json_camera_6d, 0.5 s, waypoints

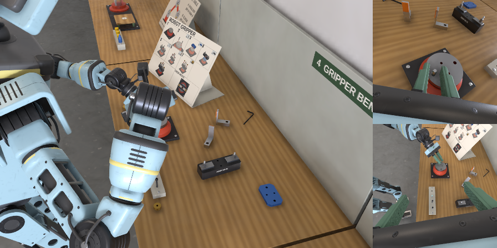R -101 -43 929, -14 2 99, 90 -42 13, 110. L -130 -48 1430, 75 66 10, -41 57 -71, 22. Base. Camera 938, 1 -78 -63
{"right": {"position": [-0.101, -0.043, 0.929], "rotation": [-0.423, -0.905, -0.046, 0.895, -0.425, 0.134], "gripper": 0.110}, "left": {"position": [-0.130, -0.048, 1.430], "rotation": [0.528, -0.489, -0.695, -0.405, 0.574, -0.712], "gripper": 0.022}, "base": [0.000, 0.000, 0.000]}

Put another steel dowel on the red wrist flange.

{"right": {"position": [-0.101, -0.044, 0.929], "rotation": [-0.423, -0.905, -0.046, 0.895, -0.425, 0.134], "gripper": 0.110}, "left": {"position": [-0.168, -0.103, 1.408], "rotation": [0.528, -0.488, -0.695, -0.405, 0.574, -0.712], "gripper": 0.022}, "base": [0.000, 0.000, 0.000]}
